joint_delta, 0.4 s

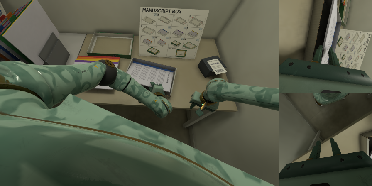R joints 79 28 -123 91 91 -61 91, 410 -165 868, 0 -1 -100, 3 100 -1, 32. L joints 53 6 -114 76 46 -121 70, 448 104 865, 73 46 -50, 54 6 84, 22. Torso joints 460. Base. Camera 89 25 1477, 41 18 -89, 41 -91 0

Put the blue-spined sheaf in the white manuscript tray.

R500500500499501500499500 L498522564611606379511499
